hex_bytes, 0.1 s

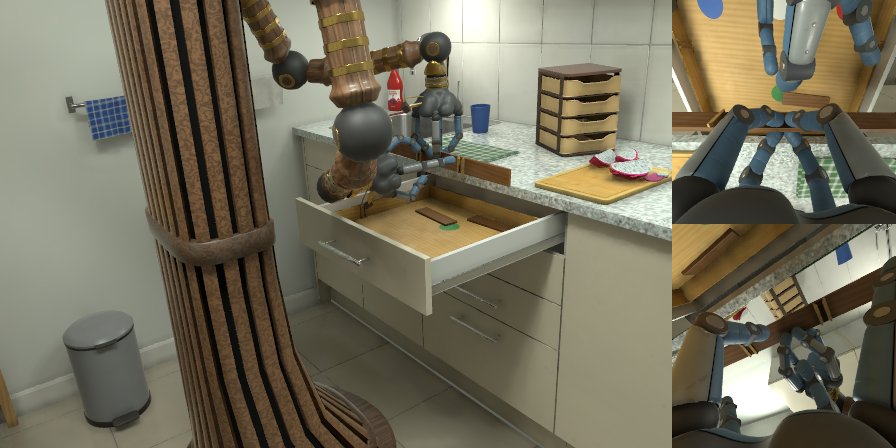R 194 428 1541, 84 1 54, -14 -96 22, 62, tips 0 -41 173, 144 0 160, 0 41 172, -144 0 159. L 251 413 1588, 0 100 0, -98 0 21, 12, tips 0 16 175, 14 1 174, -1 -15 175, -15 -1 175. Base. Camera 1413, -3 35 93, 100 8 0

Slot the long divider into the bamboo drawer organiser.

7FE7FB7F9800800800AEA800800800800800800800800800800800800800800800800800800FFF800800800800800800800800800800800800800800800
